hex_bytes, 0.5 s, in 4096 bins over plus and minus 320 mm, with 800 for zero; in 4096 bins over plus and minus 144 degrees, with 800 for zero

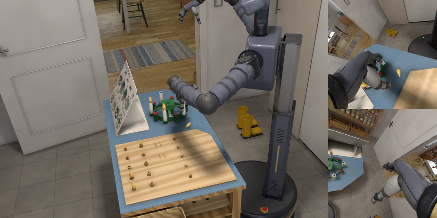R 104 680 2013, 0 100 0, -93 0 36, 96, tips 15 -12 123, 21 106 124, 4 106 125, -13 107 122, -28 104 102. L 35 1022 1613, -2 100 -5, -35 -6 -94, 46, tips 15 -5 125, 15 -88 126, 6 -43 74, -10 -40 66, -21 -39 60. Base. Camera 1161, -4 54 84, 100 8 0

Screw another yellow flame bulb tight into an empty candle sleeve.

8008008008008008000008008008008008008008008008008008008008008008008637C794C8267FA8DD84F800800800800800800800800800800800800800800800800800800
